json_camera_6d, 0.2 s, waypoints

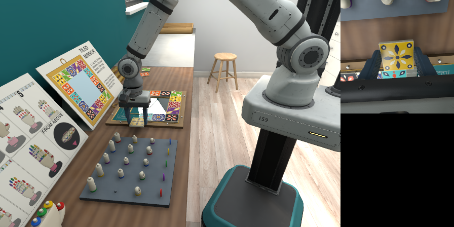R -129 28 812, 3 85 53, -99 -3 10, 55. Base. Camera 502, -3 -85 -53
{"arm": {"position": [-0.129, 0.028, 0.812], "rotation": [-0.104, 0.531, -0.841, -0.994, -0.033, 0.102], "gripper": 0.055}, "base": [0.000, 0.000, 0.000]}

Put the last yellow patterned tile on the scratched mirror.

{"arm": {"position": [-0.166, 0.006, 0.838], "rotation": [-0.105, 0.531, -0.841, -0.994, -0.033, 0.103], "gripper": 0.047}, "base": [0.000, 0.000, -0.001]}
